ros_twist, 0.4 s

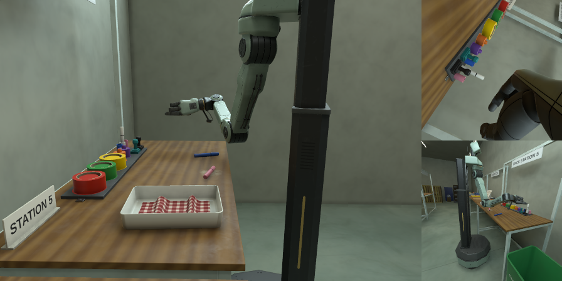R 603 -368 1029, 97 -16 -21, 17 98 5, 14, tips 20 33 148, 20 80 150, 8 52 89, -13 48 80. Base. Camera -98 1148 1246, 29 -93 -22, -96 -30 1

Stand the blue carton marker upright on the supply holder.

twist: {linear: {x: 0.003, y: 0.002, z: 0.000}, angular: {x: 0.00, y: 0.00, z: 0.00}}
gripper: {position: 0.014}
thumb: {thumb_x: 0.000, thumb_y: 0.000, thumb_z: 0.000}
index: {index_x: 0.000, index_y: 0.000, index_z: 0.000}
middle: {middle_x: 0.000, middle_y: 0.000, middle_z: 0.000}
ring: {ring_x: 0.000, ring_y: 0.000, ring_z: 0.000}
cmd_vel: {linear: {x: -0.043, y: 0.001}, angular: {z: -0.132}}
